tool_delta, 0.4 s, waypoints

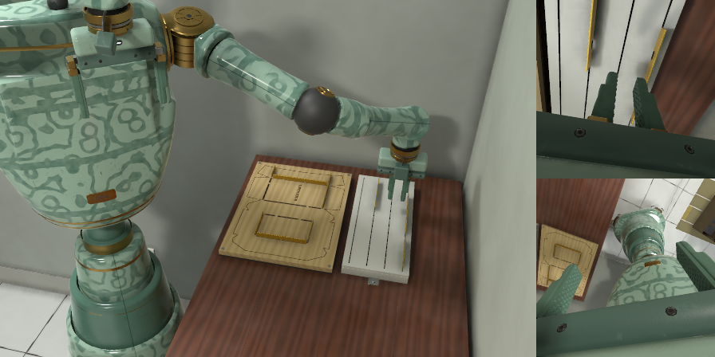R -226 447 810, 0 100 0, -93 0 -37, 110. L 319 899 1152, 0 100 1, 97 0 -23, 20. Base. Camera 961, 0 59 80, 100 0 0

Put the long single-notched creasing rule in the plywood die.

R500500500500500500500 L508530528499499500500 B500500500
